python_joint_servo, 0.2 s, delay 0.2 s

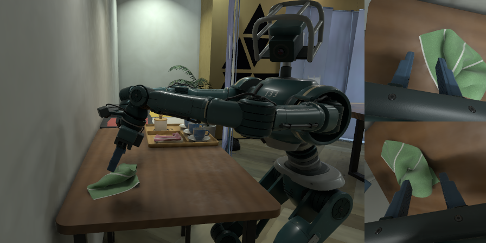R joints 90 27 -85 68 -75 65 -128, 618 -71 883, 20 51 -84, -19 -82 -54, 45. L joints 95 23 -89 67 -102 75 -143, 655 123 899, 41 -6 -91, -15 -99 0, 36. Torso joints 262. Base. Camera 678 895 1185, -27 -94 -21, -96 27 2
right.servo_j([1.565, 0.478, -1.490, 1.179, -1.314, 1.136, -2.241])
right.gripper.move(0.045)
left.servo_j([1.657, 0.399, -1.551, 1.176, -1.777, 1.307, -2.487])
left.gripper.move(0.036)
torso.move(0.262)
base.move(0.000, 0.000, 0.000)

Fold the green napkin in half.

right.servo_j([1.528, 0.470, -1.458, 1.151, -1.296, 1.129, -2.435])
left.servo_j([1.639, 0.373, -1.557, 1.130, -1.783, 1.284, -2.504])
